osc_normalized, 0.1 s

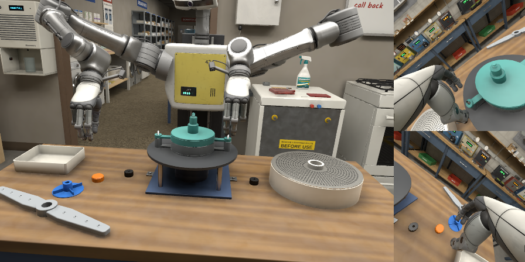R 577 -295 960, 0 0 -100, 100 0 0, 43, tips 14 21 134, 26 81 136, 7 80 135, -11 44 72. L 558 114 995, -1 0 -100, -100 5 1, 56, tips 13 -15 134, 26 -87 135, 7 -87 135, -11 -43 72. Base. Camera 1382 57 1245, -95 -5 -31, -6 100 4

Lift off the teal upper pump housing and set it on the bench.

[0.006, -0.031, 0.004, 0.000, 0.000, 0.000, 0.17, 0.000, 0.000, 0.000, 0.000, 0.000, 0.000, 0.000, 0.000, 0.000, 0.000, 0.000, 0.000, -0.007, -0.114, 0.090, 0.002, 0.001, -0.014, -0.08, 0.000, 0.000, 0.000, 0.000, 0.000, 0.000, 0.000, 0.000, 0.000, 0.000, 0.000, 0.000, 0.000, 0.000, 0.000]
